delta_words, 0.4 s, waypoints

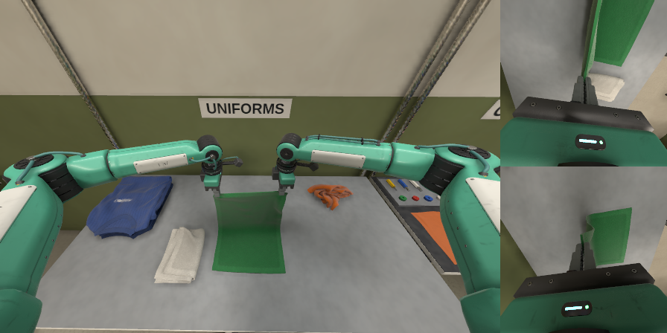R 124 502 441, 0 100 -1, 1 -1 -100, 4. L -130 505 435, -1 100 -1, 1 -1 -100, 3. Base. Head 0 40. Camera 1561, 0 65 76, 100 0 0

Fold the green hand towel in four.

R down 33 away 33 tipaway 0 open 2 L left 1 down 33 away 33 tipaway 1 cw 1 close 3 B500501500 E499500
